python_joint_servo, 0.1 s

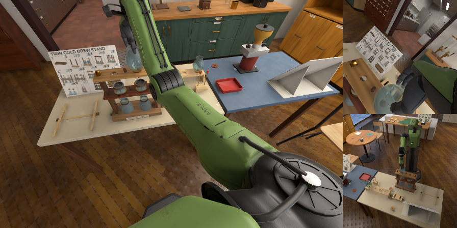R joints 75 -3 62 -100 -3, 722 -122 408, -1 -2 -100, 100 9 -1, 43, tips 15 15 124, 24 73 125, 6 74 126, -10 43 55. Torso joints 667. Base. Head -25 52. Camera 118 -32 685, 56 -26 -79, -42 -91 0
arm.servo_j([1.302, -0.054, 1.085, -1.751, -0.052])
arm.gripper.move(0.043)
arm.move_thumb(0.015, 0.015, 0.124)
arm.move_index(0.024, 0.073, 0.125)
arm.move_middle(0.006, 0.074, 0.126)
arm.move_ring(-0.010, 0.043, 0.055)
torso.move(0.667)
base.move(0.000, 0.000, 0.000)
head.move(-0.437, 0.909)

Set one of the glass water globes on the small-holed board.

arm.gripper.move(0.050)
arm.move_thumb(0.015, 0.011, 0.124)
arm.move_index(0.024, 0.077, 0.125)
arm.move_middle(0.006, 0.078, 0.126)
arm.move_ring(-0.010, 0.043, 0.056)
